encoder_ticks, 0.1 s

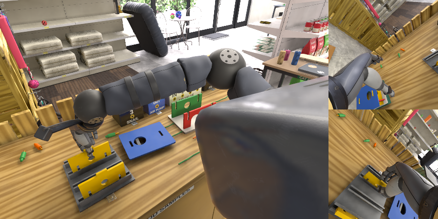R joints 118 3 -107 83 84 -67 75, 573 93 83, 0 0 -100, 99 15 0, 21, tips 15 29 124, 21 65 125, 3 65 125, -13 65 122, -27 67 109. L joints 108 53 -66 84 78 -97 27, 581 340 250, 0 0 -100, -100 0 0, 96, tips 15 12 123, 21 -106 124, 4 -106 125, -13 -107 122, -28 -104 102. Torso joints 725. Camera 91 129 501, 69 -46 -56, -57 -82 -3
3387,2087,830,2995,2999,1290,2904,21,15,29,124,21,65,125,3,65,125,-13,65,122,-27,67,109,3278,2654,1294,2998,2934,946,2358,96,15,12,123,21,-106,124,4,-106,125,-13,-107,122,-28,-104,102,725

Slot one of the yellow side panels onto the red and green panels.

3384,2087,828,2998,2995,1293,2908,21,15,29,124,21,65,125,4,65,125,-13,66,122,-27,67,109,3278,2653,1293,2998,2934,946,2358,96,15,12,123,21,-106,124,4,-106,125,-13,-107,122,-28,-104,102,725
